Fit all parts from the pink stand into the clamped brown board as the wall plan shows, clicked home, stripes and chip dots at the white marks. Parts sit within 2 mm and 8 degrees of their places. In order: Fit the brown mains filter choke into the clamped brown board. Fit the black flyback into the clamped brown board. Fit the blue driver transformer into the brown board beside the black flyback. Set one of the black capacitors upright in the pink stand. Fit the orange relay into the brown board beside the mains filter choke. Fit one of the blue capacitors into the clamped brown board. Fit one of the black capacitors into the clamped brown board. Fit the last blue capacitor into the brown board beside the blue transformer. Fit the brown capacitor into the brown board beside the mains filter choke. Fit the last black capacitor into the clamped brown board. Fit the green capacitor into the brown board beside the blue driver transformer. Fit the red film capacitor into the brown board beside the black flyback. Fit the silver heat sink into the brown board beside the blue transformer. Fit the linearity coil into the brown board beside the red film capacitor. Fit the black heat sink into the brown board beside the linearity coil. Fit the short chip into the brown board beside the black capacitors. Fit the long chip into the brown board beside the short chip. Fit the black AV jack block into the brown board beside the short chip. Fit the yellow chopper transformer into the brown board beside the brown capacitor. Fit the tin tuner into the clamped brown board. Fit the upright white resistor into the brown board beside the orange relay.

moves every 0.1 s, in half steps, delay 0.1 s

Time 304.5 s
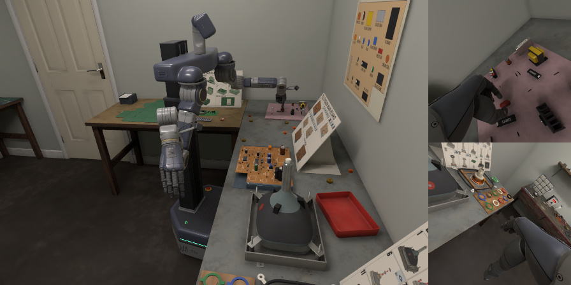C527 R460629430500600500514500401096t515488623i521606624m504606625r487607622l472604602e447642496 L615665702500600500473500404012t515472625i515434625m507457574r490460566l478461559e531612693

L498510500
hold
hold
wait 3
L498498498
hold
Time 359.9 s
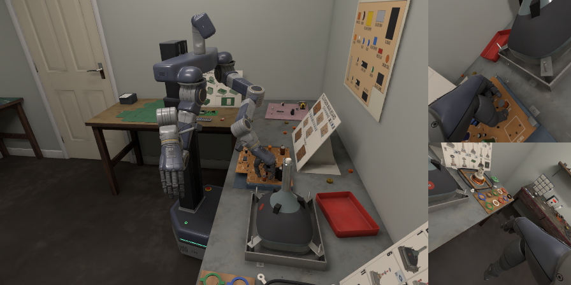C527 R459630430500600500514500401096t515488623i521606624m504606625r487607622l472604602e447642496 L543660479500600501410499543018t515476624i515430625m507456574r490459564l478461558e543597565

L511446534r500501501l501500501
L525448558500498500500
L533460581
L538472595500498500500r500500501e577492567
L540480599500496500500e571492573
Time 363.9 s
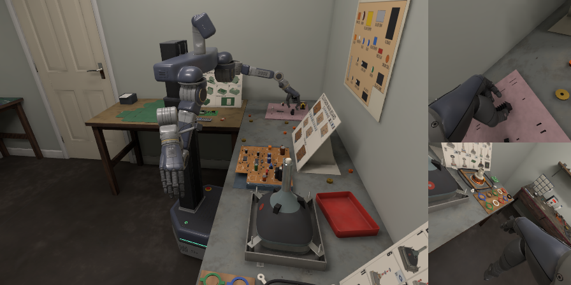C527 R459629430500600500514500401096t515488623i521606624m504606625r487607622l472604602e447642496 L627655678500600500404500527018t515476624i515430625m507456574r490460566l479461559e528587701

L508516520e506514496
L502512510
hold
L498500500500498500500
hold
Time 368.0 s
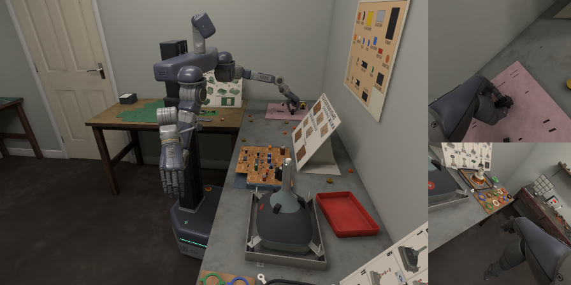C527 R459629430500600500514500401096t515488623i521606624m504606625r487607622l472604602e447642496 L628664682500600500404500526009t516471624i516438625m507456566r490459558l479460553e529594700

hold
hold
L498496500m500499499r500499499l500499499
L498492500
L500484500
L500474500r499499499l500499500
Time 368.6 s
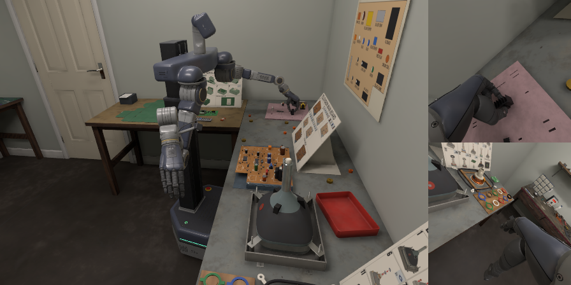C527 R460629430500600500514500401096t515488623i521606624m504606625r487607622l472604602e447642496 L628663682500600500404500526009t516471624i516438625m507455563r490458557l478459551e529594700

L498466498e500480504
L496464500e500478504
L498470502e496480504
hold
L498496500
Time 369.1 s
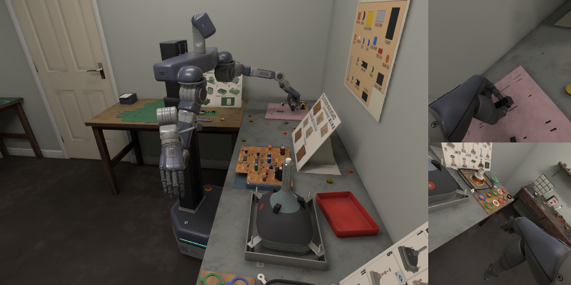C527 R459629430500600500514500401096t515488623i521606624m504606625r487607622l472604602e447642496 L629656682500600500404500526006t516469623i516440625m507455563r489457556l478458551e529589701

hold
L498498500
Lt503482494i502517494
hold
L492494490
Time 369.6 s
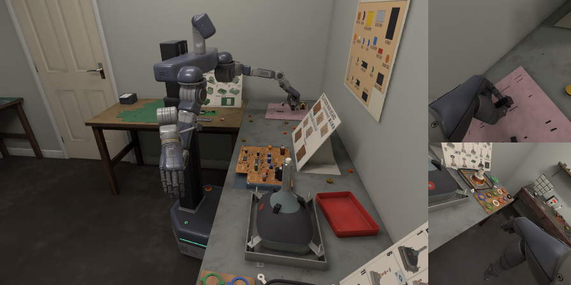C527 R460629430500600500514500401096t515488623i521606624m504606625r487607622l472604602e447642495 L629655682500600500404500526006t516469623i516440625m507455563r489457556l478458551e529589701

L483484472
L473478448
L461476425e488458506
L454478411500500502500t501483495e498452502
L452480405e500454500
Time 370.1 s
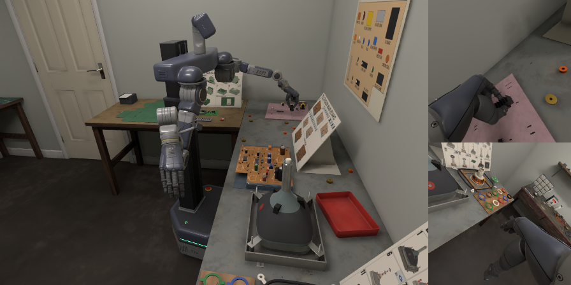C527 R459629430500600500514500401096t515488623i521606624m504606625r487607622l472604602e447642496 L622651668500600500404500526006t517468623i516439625m507455563r489457556l478458551e526583702

L452484403500498502500
L450486403
L450484401500498502500
L452486401e534492489
L452488403500500502500e542498485
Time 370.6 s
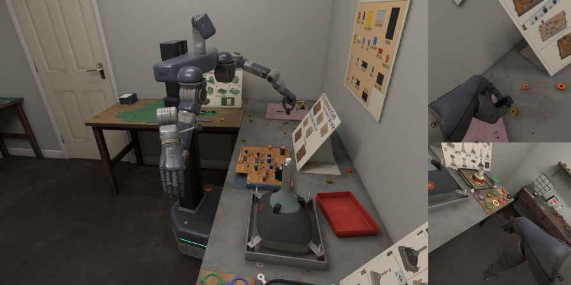C527 R459629430500600500514500401096t515488623i521606624m504606625r487607622l472604602e447643495 L608647641498600501403498525006t517468624i515439625m507455563r489457556l478458551e529574701

L452488403e548506483
L450488401500498502500e562510473
L450488403e573508463
L452490403500498502500
L452490403500498504500
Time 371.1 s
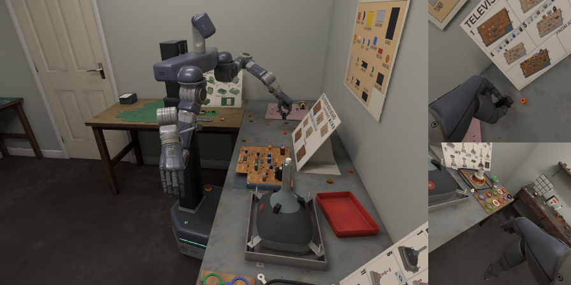C527 R459629430500600500514500401096t515488623i521606624m504606625r487607622l472604602e447642496 L595644614497600502403497524006t517468624i515439625m507455563r489457556l478458551e544576695

L450492401e593510426
L450492403e592508410
L450492403502500502500e588512396
L450492403e580512381
L450494403500498502500e568508373
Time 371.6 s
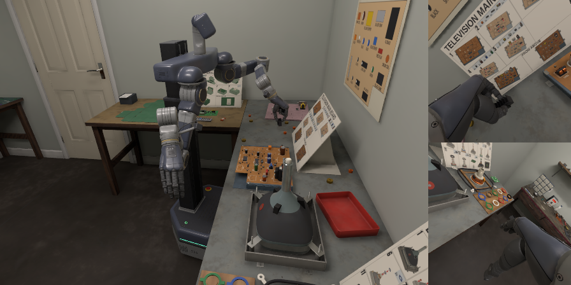C527 R459629430500600500514500401096t515488623i521606624m504606625r487607622l472604602e447643496 L582642586495600502403495523006t517468624i515439625m507455563r489457556l478458551e569579673

L450494403500498502500e554508369
L450494403e538510365
L450494401e524512366
L452496403500500502500e510506370
L450498403
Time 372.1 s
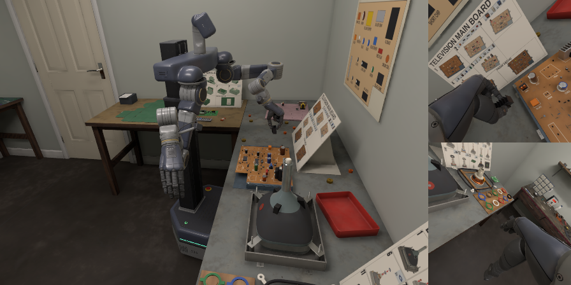C527 R459629430500600500514500401096t515488623i521606624m504606625r487607622l472604602e447642496 L568640559494600503403493522006t517468624i515439625m507455563r489457556l478458551e582582636

L450496403500500502500
L450498405e474504382
L452500405500498500500e468500389
L452500405e458502393
L450502405500500502500t500484494e452504401
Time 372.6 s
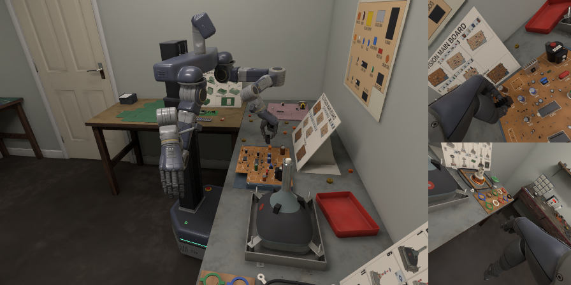C527 R459630430500600500514500401096t515488623i521606624m504606625r487607622l472604602e447642496 L555640532492600504403492521006t517468624i515439625m507455563r489457556l478458551e578583603

L452504405e446506409
L452506405498498502500e440506415
L452508405e430502415
L452514405e425506425
L454518407500500500500e413512426
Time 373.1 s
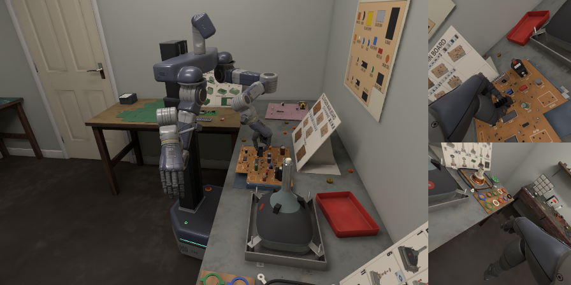C527 R459630430500600500514500401096t515488623i521606624m504606625r487607622l472604602e447643496 L541642504491599505402490520006t516468623i515439625m507455563r489457556l478458551e561584577

L457524419500500502500e415514438
L467530435e425512453
L479532458
L488534480
L498532492
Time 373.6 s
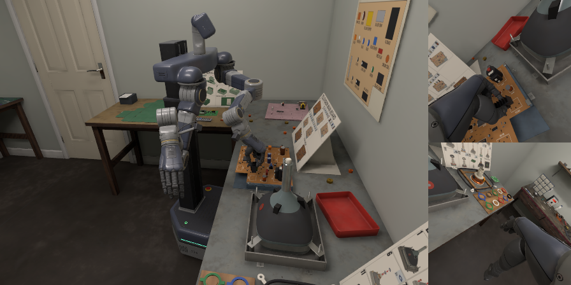C527 R459630430500600500514500401096t515488623i521606624m504606625r487607622l472604602e447642496 L532650486490599505403489520006t516468623i515439625m507455563r489457556l478458551e541588562

L500524498
L500518502
L500512504
L500506504
L500502502
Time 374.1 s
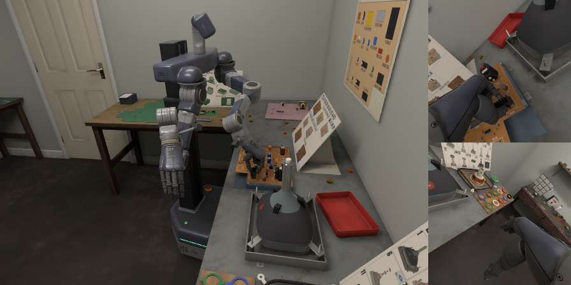C527 R459630430500600500514500401096t515488623i521606624m504606625r487607622l472604602e447642496 L532656485490599505403489520006t516468623i515439625m507455563r489457556l478458551e538591562

hold
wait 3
L500498504
L500498506
hold
hold
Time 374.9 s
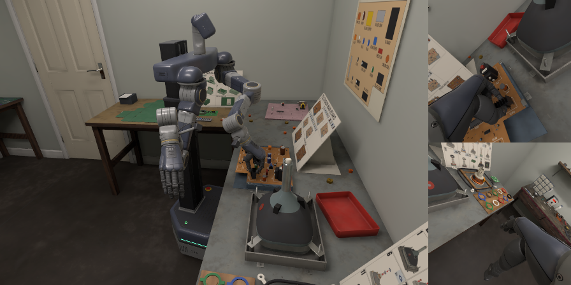C527 R459630430500600500514500401096t515488623i521606624m504606625r487607622l472604602e447642496 L532656485490599505403489520006t516468623i515439625m507455563r489457556l478458551e539591562

hold
L500500504500500502500
L500502504500500504500
L498504502
L498502502
L498502502
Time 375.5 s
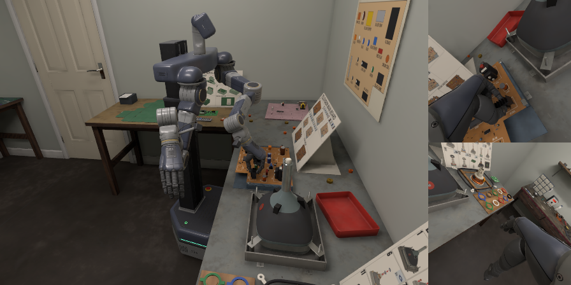C527 R459630430500600500514500401096t515488623i521606624m504606625r487607622l472604602e447642496 L532657486488599505403487520006t515468623i515439625m507455563r489457556l478458551e539592562

L498506502
L498508504
L498508504
hold
hold
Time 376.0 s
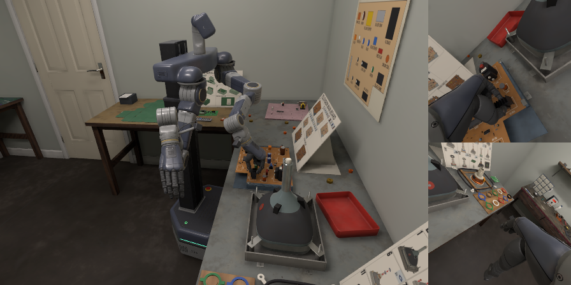C527 R459629430500600500514500401096t515488623i521606624m504606625r487607622l472604602e447642496 L532657486488599504403487520006t515468623i515439625m507455563r489457556l478458551e539592562

hold
L498500504
L500490502
L498490502
L496494502500498500500t503484495i503518493
hold
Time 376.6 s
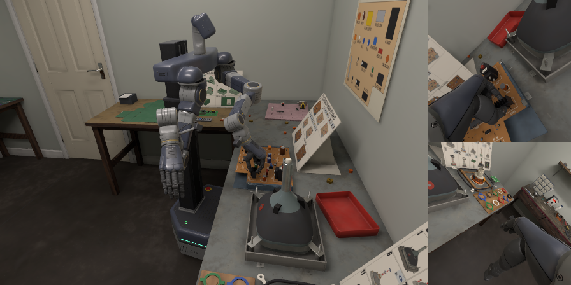C527 R459630430500600500514500401096t515488623i521606624m504606625r487607622l472604602e447642496 L532656485488599505403487519006t515468623i515439625m507455563r489457556l478458551e539592562

L498502502
hold
L500502504
L500502504
L500502502
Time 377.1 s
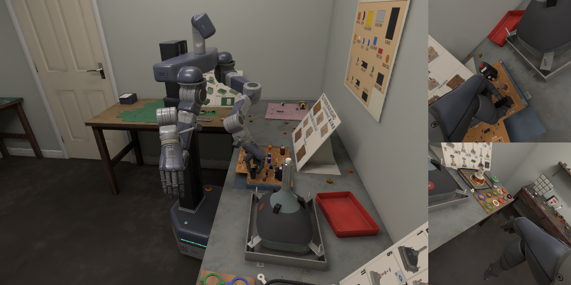C527 R459630430500600500514500401096t515488623i521606624m504606625r487607622l472604602e447642496 L532657486488599505403487519006t516468623i516439625m507455563r489457556l478458551e539592562

L500504502
hold
L498504502
hold
hold
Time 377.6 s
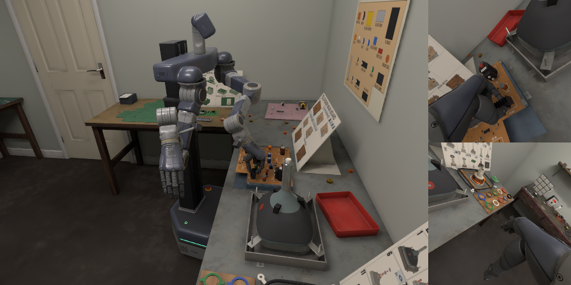C527 R459629430500600500514500401096t515488623i521606624m504606625r487607622l472604602e447642496 L532657486488599505403487519006t515468623i516439625m507455563r489457556l478458551e539592562

L500496502
L500490504
L500492504502500500500
L500496502504502500500
L498498502
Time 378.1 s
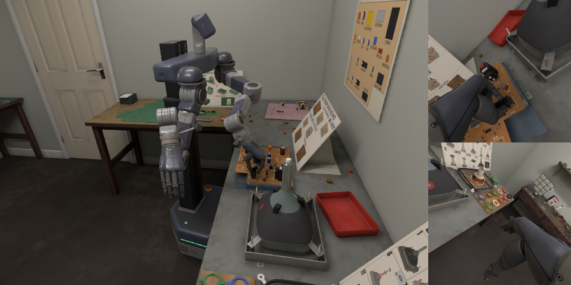C527 R459630430500600500514500401096t515488623i521606624m504606625r487607622l472604602e447642496 L532656486487599506403487519006t516468623i516439625m507455563r489457556l478458551e539592562

L498500504500500498500
L500502504
L500502502
L500502502
L498504502
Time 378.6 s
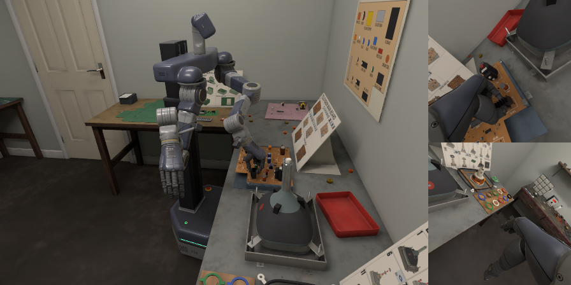C527 R459630430500600500514500401096t515488623i521606624m504606625r487607622l472604602e447642496 L532657486488599507403487519006t516468623i516439625m507455563r489457556l478458551e538592562

L498504502
L498506502
hold
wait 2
L500498504
L500494504
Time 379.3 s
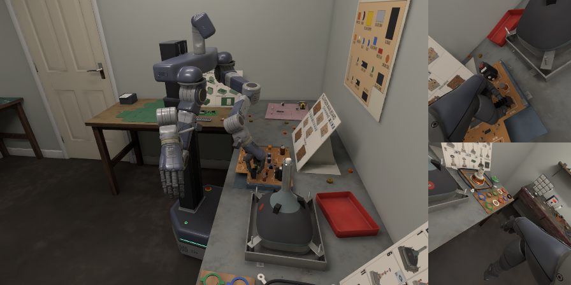C527 R459630430500600500514500401096t515488623i521606624m504606625r487607622l472604602e447642496 L532657486488599507403487519006t515468623i516439625m507455563r489457556l478458551e538592562

L498494502
L498494500
hold
L498498502
hold
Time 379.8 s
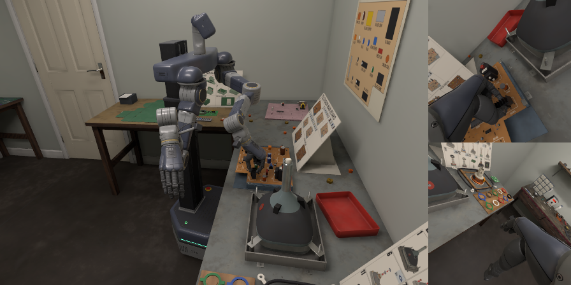C527 R459630430500600500514500401096t515488623i521606624m504606625r487607622l472604602e447642496 L532656485488599507403487519006t516468623i516439625m507455563r489457556l478458551e538592561

hold
L498500504498502502500e506492502
L498500504496506506500e516496506
hold
hold
hold
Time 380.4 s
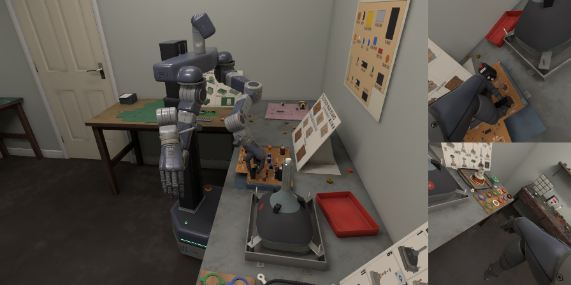C527 R459630430500600500514500401096t515488623i521606624m504606625r487607622l472604602e447642496 L532656485486599505404485522006t516468623i516439625m507455563r489457556l478458551e540591562

hold
L500500502
L500502502
hold
L498500502
L498502502
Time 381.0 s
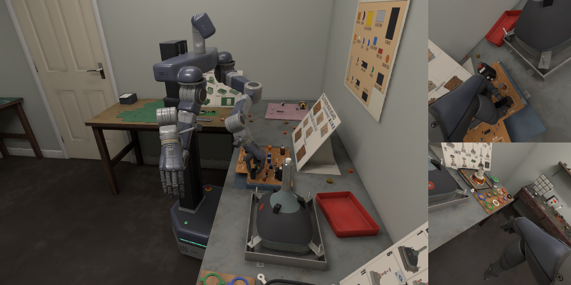C527 R459630430500600500514500401096t515488623i521606624m504606625r487607622l472604602e447642496 L532657485486599505404485522006t516468623i516439625m507455563r489457556l478458551e540592562

L500502504
L500502504
hold
hold
hold
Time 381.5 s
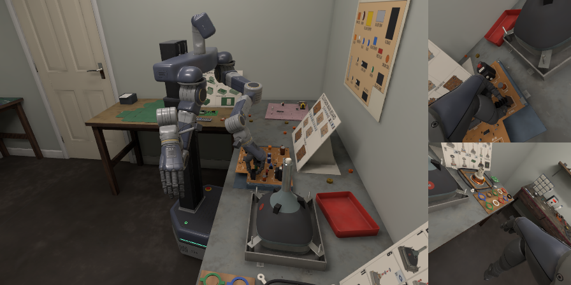C527 R459630430500600500514500401096t515488623i521606624m504606625r487607622l472604602e447642496 L532658485486599505404485522006t516468623i516439625m507455563r489457556l478458551e540592563

L498502502t502473489i505528487m500500501
L498506502t504462480i508538477
L500510502t505461480i509539477
L498516504t505460480i508539476
L498520504t506461479m500500499
L500524504
